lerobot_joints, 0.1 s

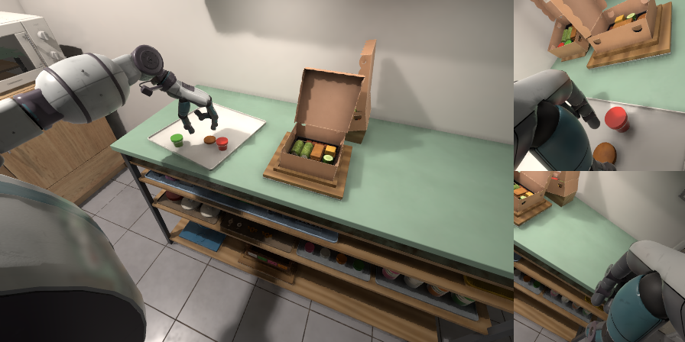R joints 149 81 -97 141 -96 70 -138, 522 -250 292, 1 0 -100, 93 38 1, 22, tips 21 36 153, 30 80 154, 6 79 154. L joints 2 74 35 93 103 -65 -44, 580 674 88, 3 -3 -100, -84 54 -4, 34, tips 21 -20 153, 21 -96 155, 9 -54 93. Torso joints 365. Base. Head 44 44. Camera 216 57 539, 52 50 -69, 69 -72 0
{"right_j1.pos": 148.9, "right_j2.pos": 81.2, "right_j3.pos": -96.8, "right_j4.pos": 141.4, "right_j5.pos": -96.0, "right_j6.pos": 70.2, "right_j7.pos": -138.2, "right_grip.pos": 19, "right_thumb_x.pos": 21.3, "right_thumb_y.pos": 36.4, "right_thumb_z.pos": 153.0, "right_index_x.pos": 30.2, "right_index_y.pos": 79.5, "right_index_z.pos": 154.4, "right_middle_x.pos": 6.3, "right_middle_y.pos": 78.8, "right_middle_z.pos": 154.3, "left_j1.pos": 2.1, "left_j2.pos": 73.8, "left_j3.pos": 35.3, "left_j4.pos": 92.8, "left_j5.pos": 103.0, "left_j6.pos": -65.4, "left_j7.pos": -43.8, "left_grip.pos": 29, "left_thumb_x.pos": 21.1, "left_thumb_y.pos": -20.3, "left_thumb_z.pos": 153.1, "left_index_x.pos": 21.4, "left_index_y.pos": -95.9, "left_index_z.pos": 154.6, "left_middle_x.pos": 8.9, "left_middle_y.pos": -54.4, "left_middle_z.pos": 93.0, "t1.pos": 365.4, "forward.pos": 0.0, "left.pos": 0.0, "turn_left.pos": 0.0, "pan.pos": 43.9, "tilt.pos": 43.9}

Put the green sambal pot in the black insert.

{"right_j1.pos": 149.0, "right_j2.pos": 81.1, "right_j3.pos": -96.8, "right_j4.pos": 141.4, "right_j5.pos": -95.9, "right_j6.pos": 70.3, "right_j7.pos": -138.2, "right_grip.pos": 19, "right_thumb_x.pos": 21.4, "right_thumb_y.pos": 36.5, "right_thumb_z.pos": 153.0, "right_index_x.pos": 30.1, "right_index_y.pos": 79.6, "right_index_z.pos": 154.3, "right_middle_x.pos": 6.3, "right_middle_y.pos": 78.9, "right_middle_z.pos": 154.2, "left_j1.pos": 1.7, "left_j2.pos": 73.4, "left_j3.pos": 37.3, "left_j4.pos": 85.7, "left_j5.pos": 106.9, "left_j6.pos": -72.3, "left_j7.pos": -56.4, "left_grip.pos": 29, "left_thumb_x.pos": 21.2, "left_thumb_y.pos": -19.7, "left_thumb_z.pos": 153.1, "left_index_x.pos": 21.4, "left_index_y.pos": -96.0, "left_index_z.pos": 154.6, "left_middle_x.pos": 8.9, "left_middle_y.pos": -54.4, "left_middle_z.pos": 93.1, "t1.pos": 364.9, "forward.pos": 0.0, "left.pos": 0.0, "turn_left.pos": 0.0, "pan.pos": 43.9, "tilt.pos": 43.9}
